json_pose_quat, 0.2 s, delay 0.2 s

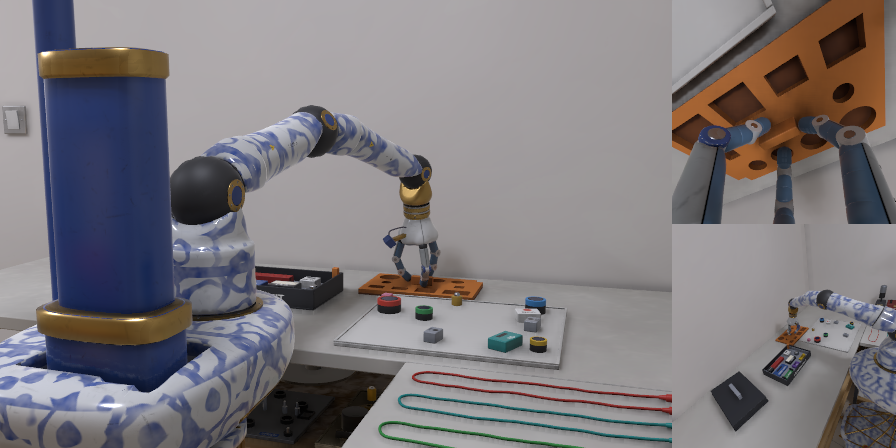R 722 -176 33, 21 -1 -98, 86 48 18, 37, tips 0 -26 146, 24 14 147, -23 14 147. Base. Camera -862 -522 401, 93 32 -15, 33 -94 -1
{"arm": {"position": [0.722, -0.176, 0.033], "rotation": [0.096, 0.509, 0.854, 0.050], "gripper": 0.037, "thumb": [0.000, -0.026, 0.146], "index": [0.024, 0.014, 0.147], "middle": [-0.023, 0.014, 0.147]}, "base": [0.000, 0.000, 0.000]}

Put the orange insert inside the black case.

{"arm": {"gripper": 0.028, "thumb": [0.000, -0.018, 0.146], "index": [0.023, 0.013, 0.147], "middle": [-0.016, 0.009, 0.147]}}
